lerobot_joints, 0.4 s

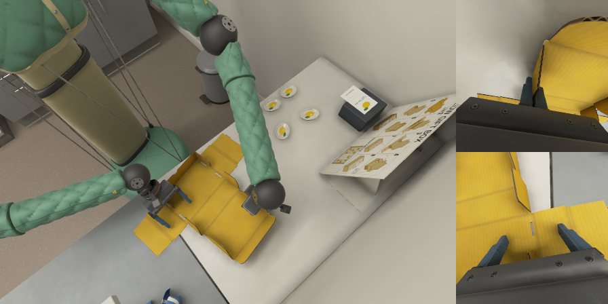R joints 18 40 -63 108 -1 -66 73, 612 -162 18, 58 -3 -81, -5 -100 0, 101. L joints 49 12 -69 57 61 -91 37, 806 22 38, -31 2 -95, -6 -100 0, 2. Torso joints 945. Base. Camera 961 -180 967, -32 30 -90, 81 58 -10
{"right_j1.pos": 17.6, "right_j2.pos": 39.9, "right_j3.pos": -63.2, "right_j4.pos": 108.0, "right_j5.pos": -1.3, "right_j6.pos": -66.4, "right_j7.pos": 72.7, "right_grip.pos": 92, "left_j1.pos": 49.3, "left_j2.pos": 12.0, "left_j3.pos": -68.6, "left_j4.pos": 57.2, "left_j5.pos": 61.4, "left_j6.pos": -91.4, "left_j7.pos": 37.4, "left_grip.pos": 2, "t1.pos": 945.3, "forward.pos": 0.0, "left.pos": 0.0, "turn_left.pos": 0.0}

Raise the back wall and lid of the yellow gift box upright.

{"right_j1.pos": 16.8, "right_j2.pos": 39.7, "right_j3.pos": -63.5, "right_j4.pos": 107.1, "right_j5.pos": -3.8, "right_j6.pos": -65.1, "right_j7.pos": 73.8, "right_grip.pos": 92, "left_j1.pos": 46.6, "left_j2.pos": 20.9, "left_j3.pos": -69.6, "left_j4.pos": 79.1, "left_j5.pos": 49.6, "left_j6.pos": -83.7, "left_j7.pos": 49.0, "left_grip.pos": 0, "t1.pos": 944.6, "forward.pos": 0.1, "left.pos": -0.1, "turn_left.pos": 0.0}
